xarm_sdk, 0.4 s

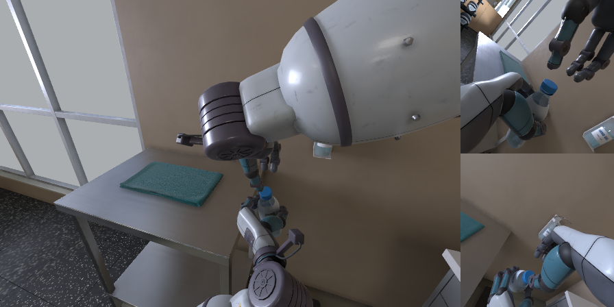R 627 90 304, 28 -14 -95, 95 -12 30, 45, tips 21 26 153, 30 91 154, 6 91 154. L 669 69 177, 95 -26 -18, -26 -96 0, 43, tips 22 -25 153, 30 -85 154, 6 -91 155. Camera 208 30 564, 85 30 -44, 33 -94 0
right.set_servo_cartesian([626.6, 90.4, 304.0, 162.6, 5.7, 81.1])
right.set_gripper_position(318)
right.move_thumb(21.2, 25.7, 153.1)
right.move_index(29.8, 90.7, 154.5)
right.move_middle(5.6, 90.6, 154.4)
left.set_servo_cartesian([668.9, 69.4, 177.1, 179.1, -79.9, -14.4])
left.set_gripper_position(307)
left.move_thumb(22.0, -24.5, 152.8)
left.move_index(30.1, -84.8, 153.7)
left.move_middle(5.9, -91.2, 154.6)

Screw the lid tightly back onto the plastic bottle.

right.set_servo_cartesian([616.2, 95.1, 302.1, 160.9, 7.7, 88.4])
right.set_gripper_position(317)
right.move_thumb(21.4, 25.7, 153.1)
right.move_index(29.7, 90.2, 154.4)
right.move_middle(5.7, 90.1, 154.3)
left.set_servo_cartesian([668.6, 69.5, 177.7, 179.1, -79.9, -14.4])
left.set_gripper_position(202)
left.move_thumb(21.4, -41.8, 149.7)
left.move_index(29.8, -76.7, 151.8)
left.move_middle(6.4, -81.3, 151.8)
